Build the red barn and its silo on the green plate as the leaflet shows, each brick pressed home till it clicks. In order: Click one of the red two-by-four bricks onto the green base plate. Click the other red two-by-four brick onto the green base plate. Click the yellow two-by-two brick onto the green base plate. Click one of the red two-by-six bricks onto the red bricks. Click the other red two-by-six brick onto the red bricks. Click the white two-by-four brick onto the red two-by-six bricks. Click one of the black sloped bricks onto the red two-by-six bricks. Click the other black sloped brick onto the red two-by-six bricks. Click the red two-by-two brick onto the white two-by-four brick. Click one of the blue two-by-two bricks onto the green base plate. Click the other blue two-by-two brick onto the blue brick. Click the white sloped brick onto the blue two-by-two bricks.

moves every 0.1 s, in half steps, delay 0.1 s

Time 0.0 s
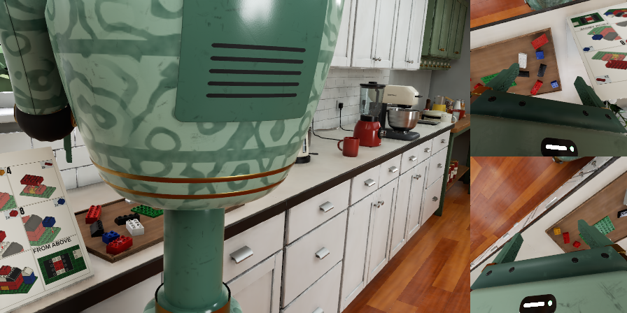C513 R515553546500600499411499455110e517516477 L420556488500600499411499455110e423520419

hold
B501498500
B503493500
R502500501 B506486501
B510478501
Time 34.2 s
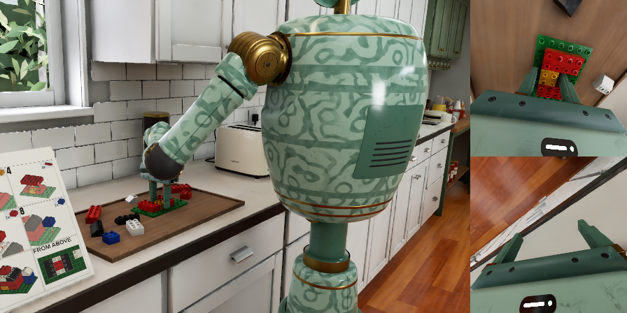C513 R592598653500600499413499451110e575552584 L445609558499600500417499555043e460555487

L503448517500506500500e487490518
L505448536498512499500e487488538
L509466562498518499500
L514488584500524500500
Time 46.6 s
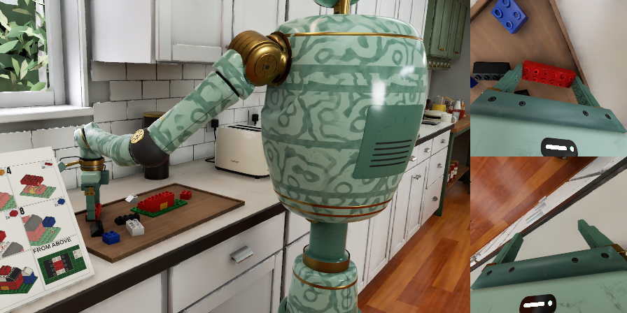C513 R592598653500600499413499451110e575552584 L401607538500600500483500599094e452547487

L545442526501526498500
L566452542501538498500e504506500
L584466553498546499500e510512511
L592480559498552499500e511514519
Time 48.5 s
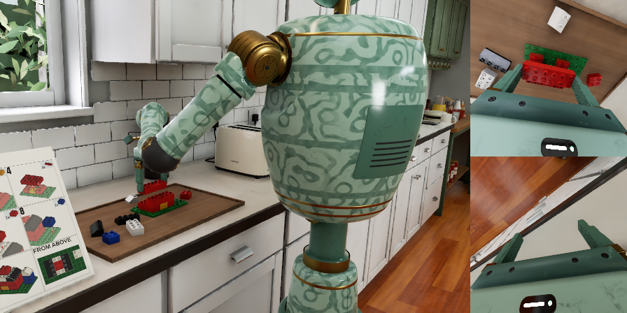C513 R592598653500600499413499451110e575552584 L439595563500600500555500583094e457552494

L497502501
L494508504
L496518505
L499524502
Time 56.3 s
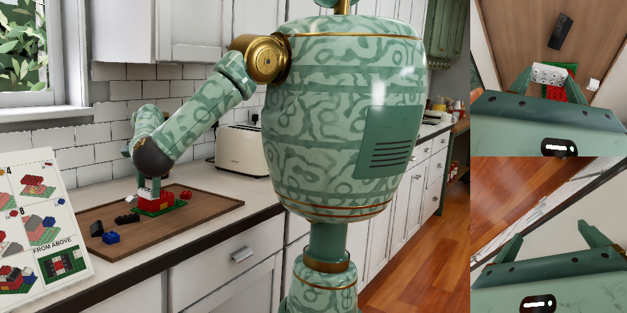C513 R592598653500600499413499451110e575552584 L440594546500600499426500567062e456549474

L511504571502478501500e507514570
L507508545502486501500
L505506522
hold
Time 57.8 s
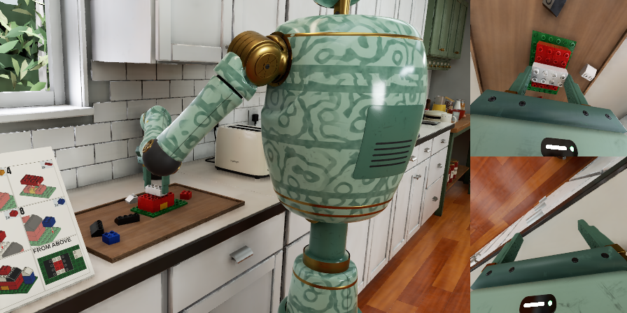C513 R592598653500600499413499451110e575552584 L442598561500600500417500556062e458553491

L501510498
L501514498
L501522498
L501530498
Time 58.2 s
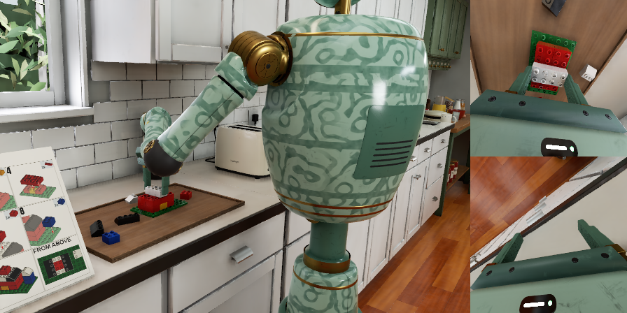C513 R593598653499600499413499451110e575552584 L442598561499600500417499556062e458554491

L501526498
L501524498
L501514498
L501504498
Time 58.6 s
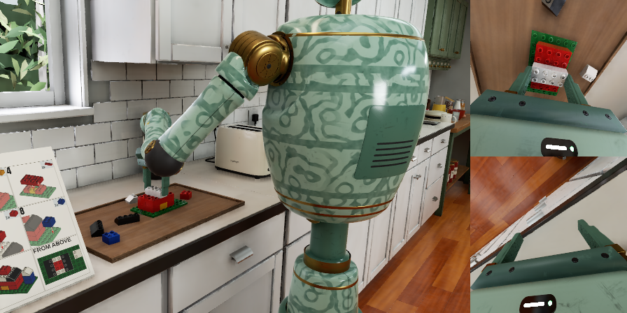C513 R593598652499600499413499451110e575552584 L442599561499600500417499556062e459554491

L501502498
hold
hold
L501502498498500499513
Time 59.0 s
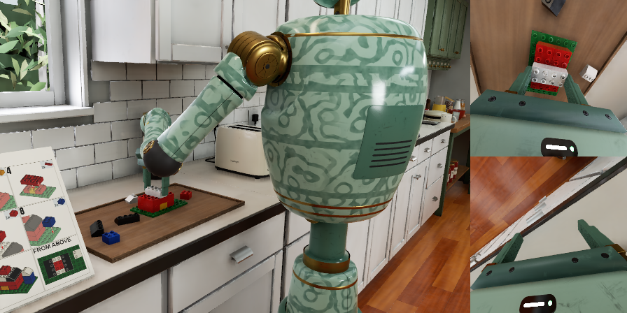C513 R593598653500600499413499451110e575552584 L442599561499600500417499556062e458554491

hold
hold
hold
hold
hold
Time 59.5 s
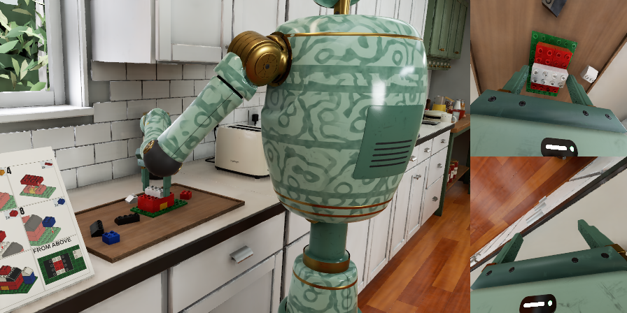C513 R592598653500600499413499451110e575552584 L442599561500600500417500556075e458554491

L500480500
L499458497e487488500
L494444489500502500500
L487440476501508498500
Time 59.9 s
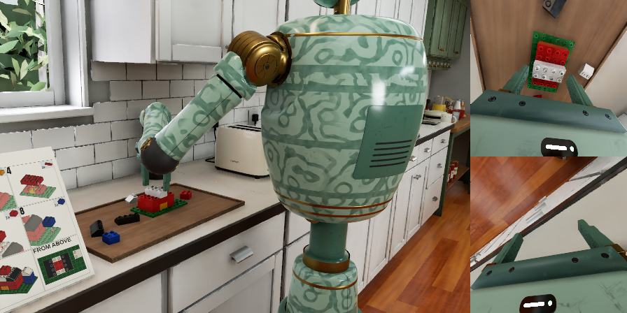C513 R592598653500600499413499451110e575552584 L442593560499600500417500556075e457552491

L468456450500518500500
L453480425498526499500e488478437
L448496414499530497500e502488430
L444504412500530500500e508492431
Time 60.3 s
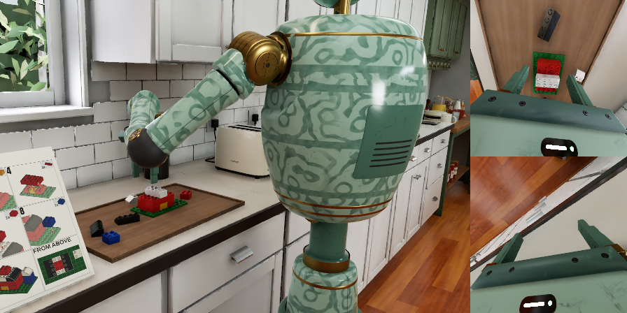C513 R592598653500600499413499451110e575552584 L434586548500600500427500568075e452546481

L445514415499530502500e516498439
L446522417499530502503e524506449
L446530417500528500500e530512459
L446536417500528500500e531514468
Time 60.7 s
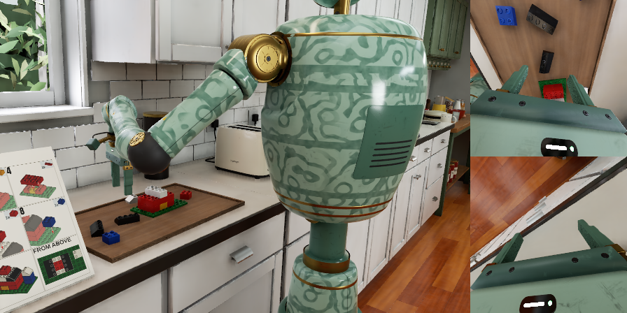C513 R592598653500600499413499451110e575552584 L421589529500600501444499583078e455546468

L451540422499526502500e527514475
L457542431499524502500e523514484
L474540457499514502500e518514495
L491534482499506502500e514514504
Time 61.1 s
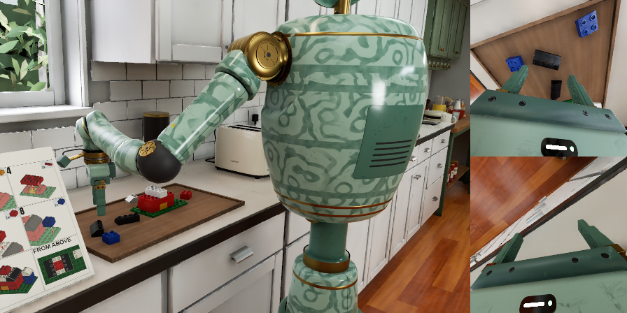C513 R592598653500600499413499451110e575552584 L411598513501600501461499592078e461549462

L498520495
L500508500
L500502500
hold
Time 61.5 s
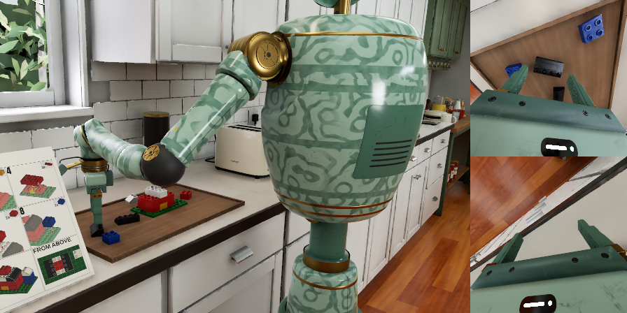C513 R592598653500600499413499451110e575552584 L411602512500600501462500593078e463551462

hold
hold
L501516498
L499534497
L499538497
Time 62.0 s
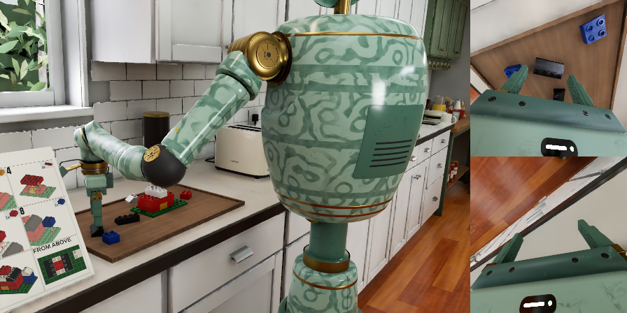C513 R592598653500600499413499451110e575552584 L411604512500600500462500593078e463551463

L501534498499502502500
L500520500
hold
hold
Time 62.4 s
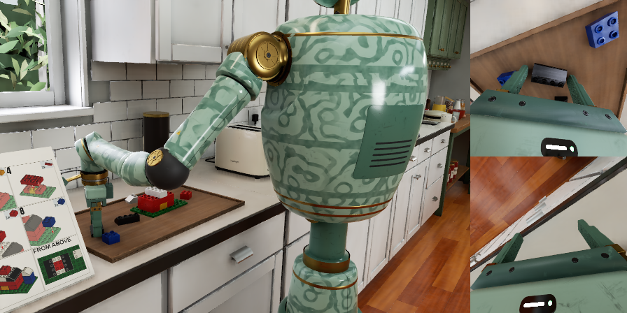C513 R592598653500600499413499451110e575552584 L410610512500600500463500593078e465553464

L503498499500500500460
L502500501500500500460
L500500500500500500460
L500498500500500500490
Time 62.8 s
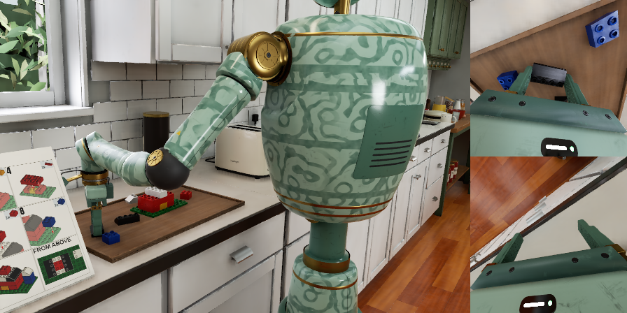C513 R592598653500600499413499451110e575552584 L411610512500600500463500593062e465553464

L500498500500498500490
L500500500500500500490
hold
L501500498500500500500
hold
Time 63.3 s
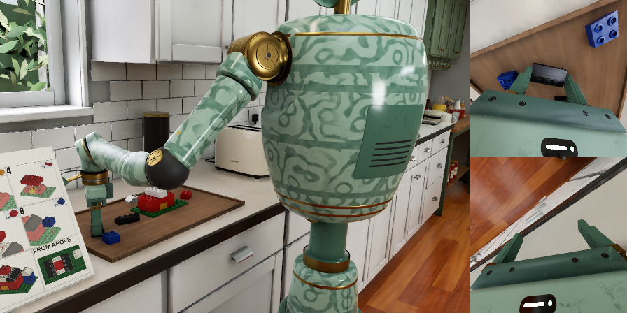C513 R592598653500600499413499451110e575552584 L410610512500600500463500593062e465553464

hold
hold
L500480500
L503460504500498500500e494492495
L512448517500492500500e490492498
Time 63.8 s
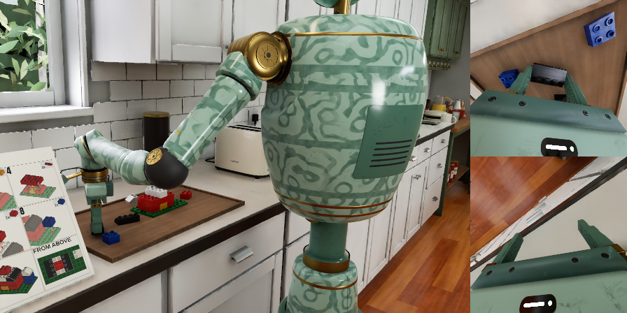C513 R592598653500600499413499451110e575552584 L410607512499600500463500593062e465553464

L525446536501484498500e485490504
L537454557499478497500e482492516
L546464572499472497500e481496526
L550468577500468500500e480496533
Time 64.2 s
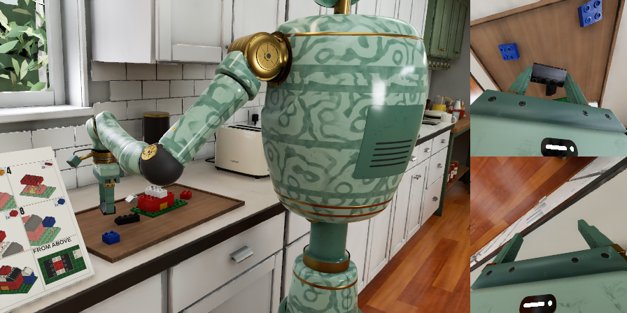C513 R593598653500600499413499451110e575552584 L417597522499600500450500587062e462551465

L552468577501468498500e479494536
L552472577501468498500e477494544
L551480579501468498500e481498551
L549488578501468498500e487502556
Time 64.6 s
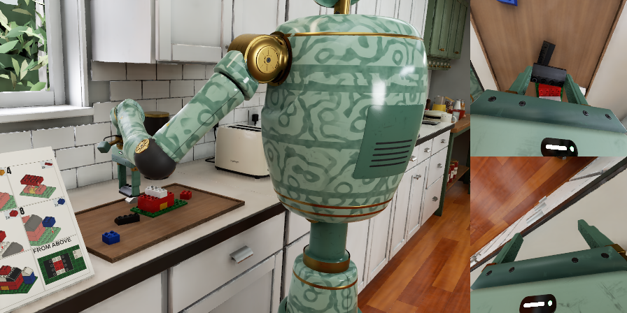C513 R592598653500600499413499451110e575552584 L428590539499600500430500572062e457550473

L547496573501470498500e494506555
L536504555500478500500e502510543
L522508533500486500500e507510528
L511504514
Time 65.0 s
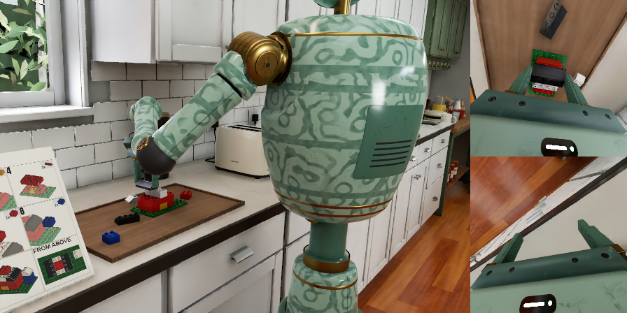C513 R593598653500600499413499451110e575552584 L437590553500600499418500557062e456551484

hold
hold
hold
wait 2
L499504497
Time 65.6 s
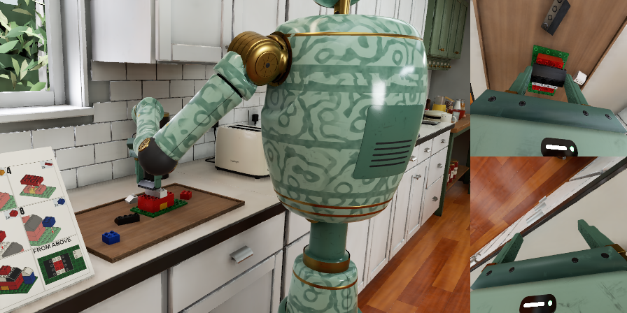C513 R592598653500600499413499451110e575552584 L437591554500600500417500556062e456552486

L497508496
L497516496
L498520499
L502520501
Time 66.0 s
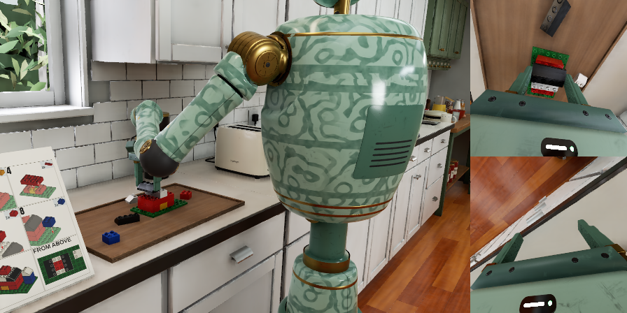C513 R592598653500600499413499451110e575552584 L437594553500600499417500556062e457553486

L503516504
L505512504
L503508504
L502506501
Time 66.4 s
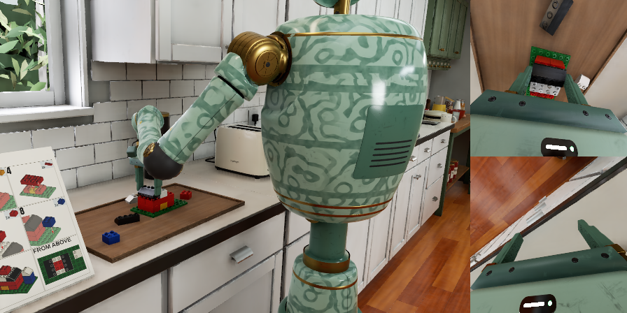C513 R592598653500600499413499451110e575552584 L437597554500600499417500556062e459554487

L500506500
L501510498
L501514498502500501500
L501522498e514512502
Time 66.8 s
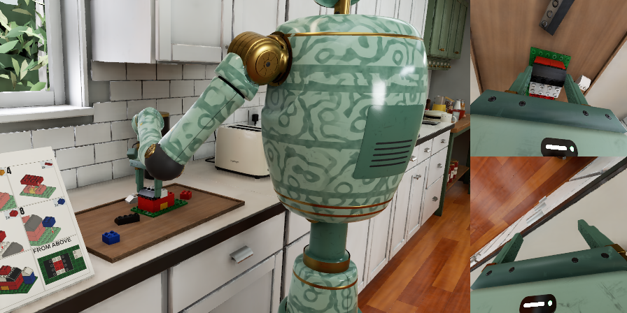C513 R593598653500600499413499451110e575552584 L437598554500600500417500556062e460555487

L501528498e515514505
L500526500
L501522498
L501512498
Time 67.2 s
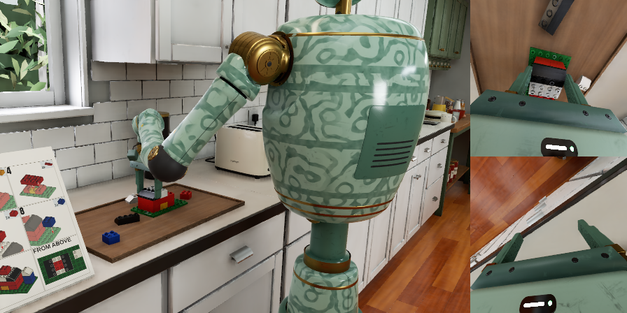C513 R593598652499600499413499451110e575552584 L437599554499600501417499556062e461556487

L501502498
L501500498
hold
hold
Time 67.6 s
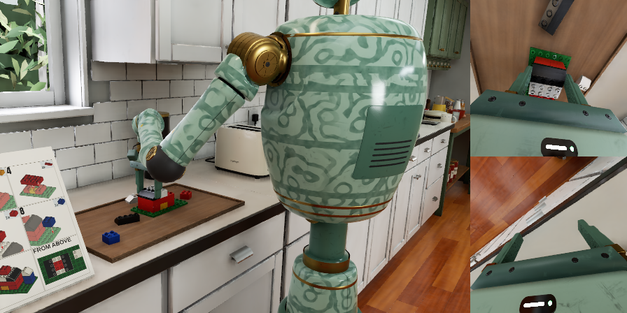C513 R592598653500600499413499451110e575552584 L437599554499600501417499556062e461556486

hold
L500500500498500499513
hold
hold
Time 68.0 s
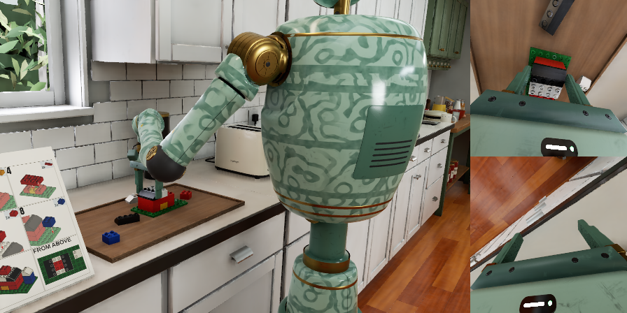C513 R592598653500600499413499451110e575552584 L437599554499600500417500556075e461556487

hold
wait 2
L501480498
L499458497500498500500
L497446492500488500500
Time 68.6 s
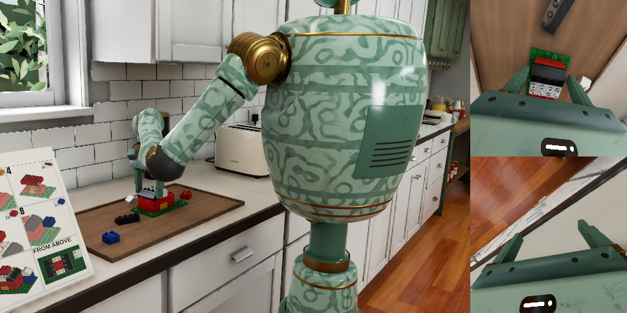C513 R592598653500600499413499451110e575552584 L437597554499600500417500556075e460555487

L493444481501474498500e468468483
L485458466501450498500e474470470
L478478457498432499500e480472458
L476492451499426497500e486476454
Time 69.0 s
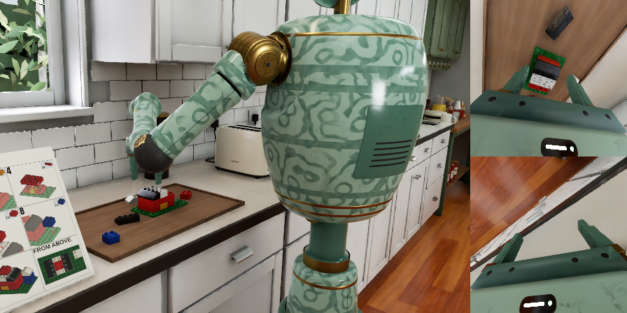C513 R592598653500600499413499451110e575552584 L435586550499600500407499536075e454549482

L475498451501424498503e493480453
L475502451500424500500e497482454
L476506451498426499500e502484459
L480520458498434499500e509496467
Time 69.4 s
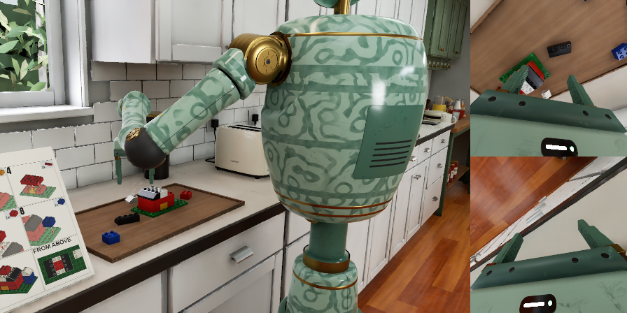C513 R592598653500600499413499451110e575552584 L430586539500600500402500479078e452544472

L482536467500446500500e517510477
L491550482500470500500e526524492
L498556495e528532506
L500548500e524528509
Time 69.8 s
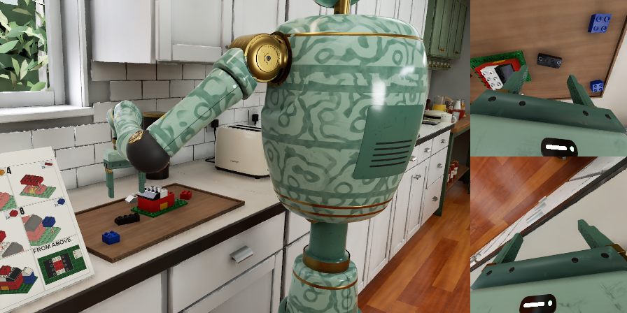C513 R592598653500600499413499451110e575552584 L426593532500600500418500443078e456546467

L500536500
L501520498
hold
hold
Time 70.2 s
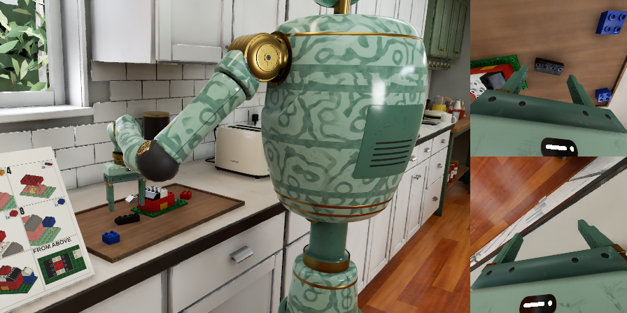C513 R592598653500600499413499451110e575552584 L426602532500600500418500443078e460550468

hold
hold
L500516500500498500500
L498534499
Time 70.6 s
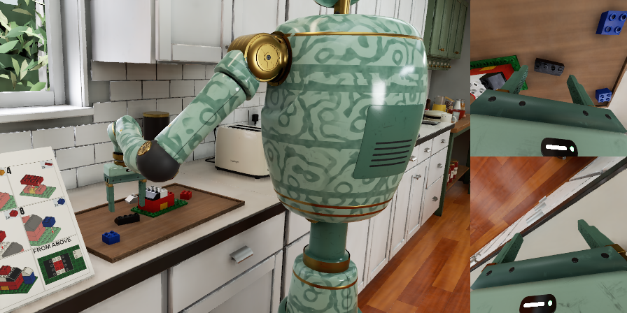C513 R592598653500600499413499451110e575552584 L426602532500600500418500443078e460550468

L498538499
L500532500
L500518500
hold
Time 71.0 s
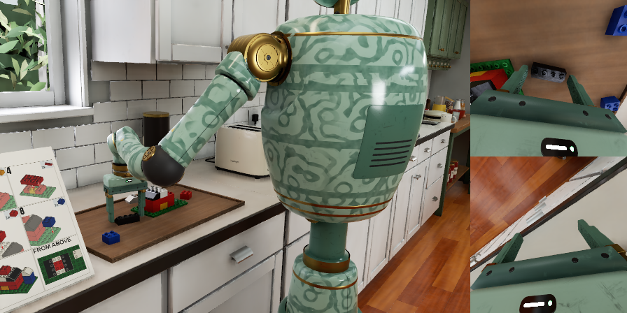C513 R592598653500600499413499451110e575552584 L426610532500600499419500442078e462553470

hold
L502500501500500500460
L502500501500500500460
L500500500500500500460
L501498498500500500490
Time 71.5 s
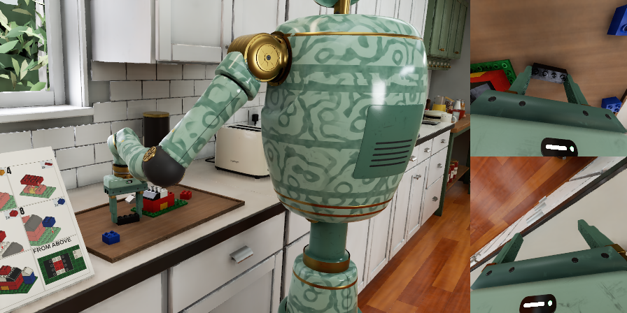C513 R592598653500600499413499451110e575552584 L426610532500600500418500442062e462553470

L501498498500500500490
L500500500500500500490
L500500500
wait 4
L500480500
L500458500e490490493
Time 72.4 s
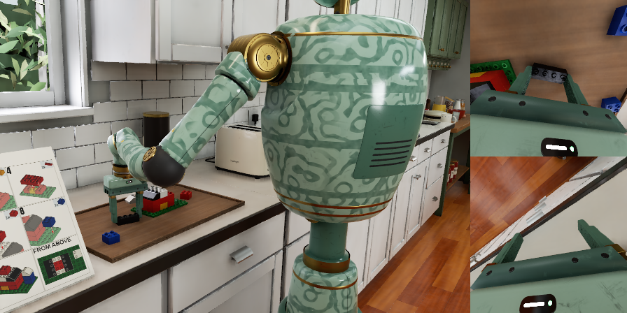C513 R592598653500600499413499451110e575552584 L426610532500600500418500442062e462553470

L501438498
L504426502500504500500
L514430522500522500500
L526442543498544499500e469482528
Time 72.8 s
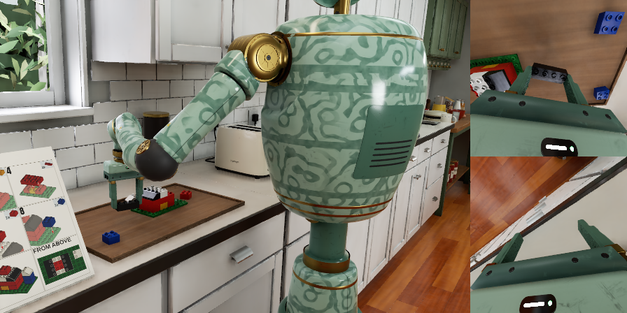C513 R592598653500600499413499451110e575552584 L426597532500600500418500443062e458549467

L536466564498562499500e483502550
L543488578501574498500e496516565
L548498582501580498500e504520572
L548500580502580501500e510522573
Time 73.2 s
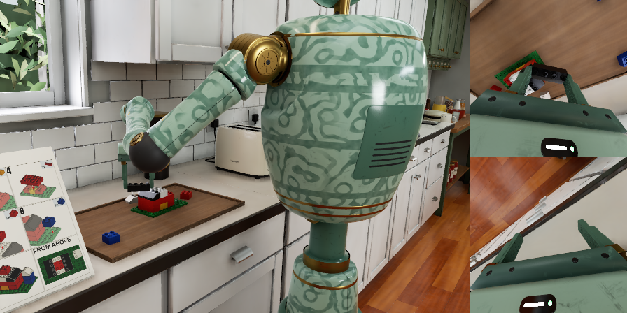C513 R592598653500600499413499451110e575552584 L433590545500600499401500484062e454548478

L545498579502578501500e514520573
L542498571502572501500e518516570
L533502553502552501500
L520508532502532501500
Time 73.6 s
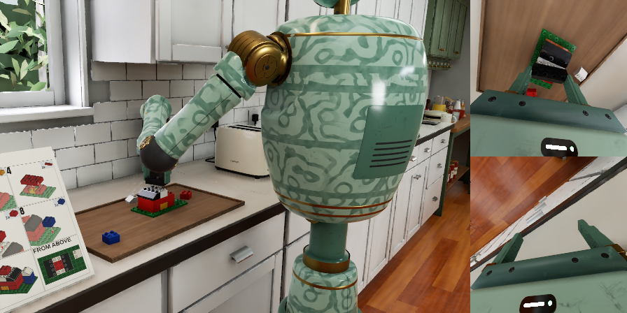C513 R592598653500600499413499451110e575552584 L443590562500600500410500543062e457552494

L508506515
L503502504500504500500
hold
hold
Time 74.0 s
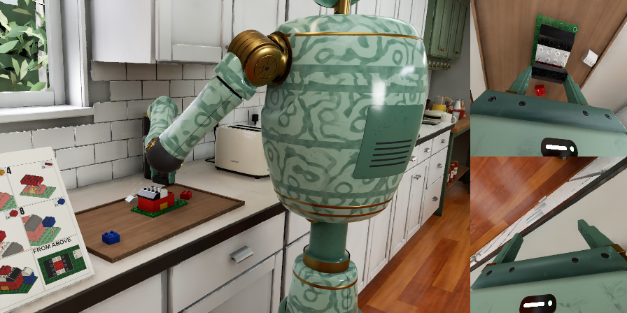C513 R592598653500600499413499451110e575552584 L446591567500600500417500556062e459553498

hold
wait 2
L504502502
L505508504
L503516504
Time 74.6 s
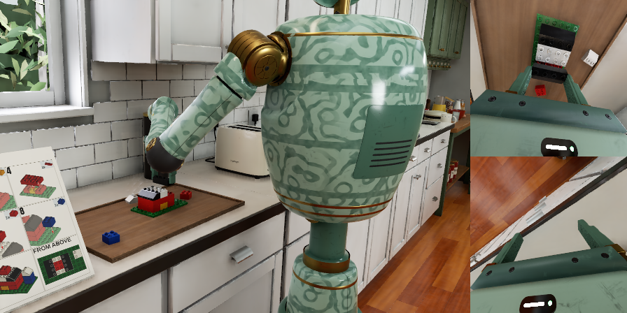C513 R592598653500600499413499451110e575552584 L447591567500600500417500556062e459553498

L502522501
L499520497
L497516496
L497512496
